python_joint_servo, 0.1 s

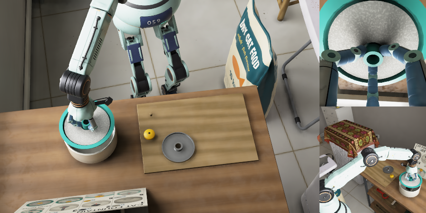R joints 40 53 52 5 69 -2, 494 -430 153, -1 -1 -100, 77 -63 0, 25, tips 0 -20 145, 18 10 145, -19 11 145. Torso joints 269. Base. Camera 1322 -460 1622, -47 17 -87, 37 93 -1
arm.servo_j([0.700, 0.917, 0.916, 0.088, 1.199, -0.041])
arm.gripper.move(0.025)
arm.move_thumb(0.000, -0.020, 0.145)
arm.move_index(0.018, 0.010, 0.145)
arm.move_middle(-0.019, 0.011, 0.145)
torso.move(0.269)
base.move(0.000, 0.000, 0.000)

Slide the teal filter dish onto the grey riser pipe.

arm.servo_j([0.700, 0.921, 0.922, 0.089, 1.188, -0.042])
arm.gripper.move(0.011)
arm.move_thumb(0.000, 0.003, 0.133)
arm.move_index(-0.009, -0.007, 0.125)
arm.move_middle(0.012, -0.006, 0.123)
